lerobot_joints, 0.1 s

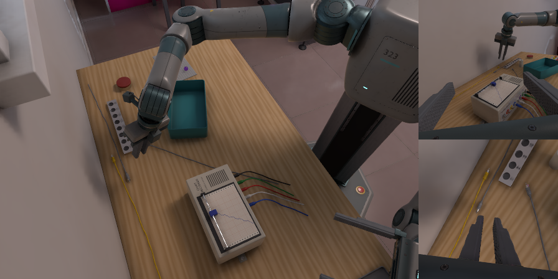R joints 68 67 -67 96 -118 89 128, 630 -569 138, 22 -27 -94, -95 15 -27, 19. L joints 34 1 6 108 79 -97 144, 616 31 287, 17 -97 -16, -98 -18 6, 128. Torso joints 693. Base. Camera 892 -102 948, -44 -32 -84, -57 82 -1
{"right_j1.pos": 68.1, "right_j2.pos": 67.1, "right_j3.pos": -67.1, "right_j4.pos": 96.3, "right_j5.pos": -118.3, "right_j6.pos": 89.0, "right_j7.pos": 127.6, "right_grip.pos": 14, "left_j1.pos": 33.6, "left_j2.pos": 0.8, "left_j3.pos": 6.2, "left_j4.pos": 107.7, "left_j5.pos": 79.0, "left_j6.pos": -96.6, "left_j7.pos": 144.1, "left_grip.pos": 100, "t1.pos": 693.4, "forward.pos": 0.0, "left.pos": 0.0, "turn_left.pos": 0.0}

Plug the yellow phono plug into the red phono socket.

{"right_j1.pos": 69.2, "right_j2.pos": 64.1, "right_j3.pos": -69.0, "right_j4.pos": 86.2, "right_j5.pos": -122.8, "right_j6.pos": 89.2, "right_j7.pos": 132.0, "right_grip.pos": 14, "left_j1.pos": 33.7, "left_j2.pos": 0.8, "left_j3.pos": 6.2, "left_j4.pos": 107.7, "left_j5.pos": 79.0, "left_j6.pos": -96.6, "left_j7.pos": 144.1, "left_grip.pos": 100, "t1.pos": 692.9, "forward.pos": 0.1, "left.pos": 0.0, "turn_left.pos": 0.0}
